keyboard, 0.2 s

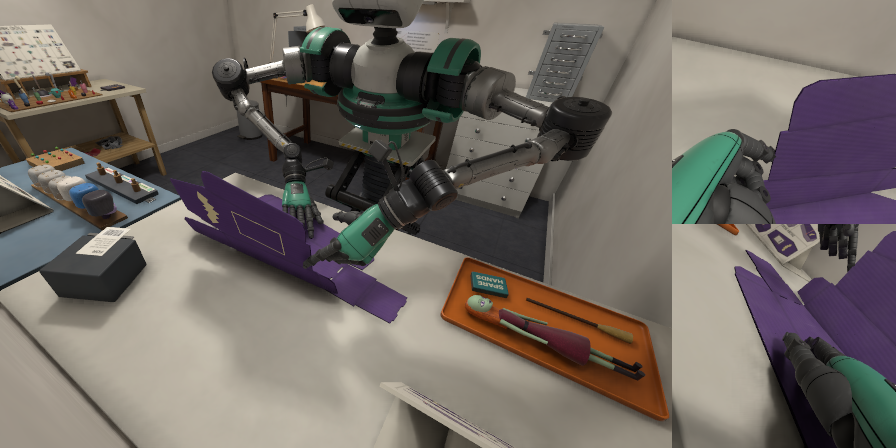R -75 529 685, 5 96 -26, 16 -27 -95, 28, tips 55 104 74, 27 141 98, 4 153 102, -17 143 100, -39 121 88. L -14 367 448, -60 57 56, 45 -33 83, 72, tips 16 12 123, 15 -106 124, 6 -43 74, -10 -40 66, -21 -39 59. Base. Camera 1272, 2 59 81, 100 -3 0

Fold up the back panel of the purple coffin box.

R> x15 ring 0 1 -1 L> d18 f11 w24 k3 e8 x1
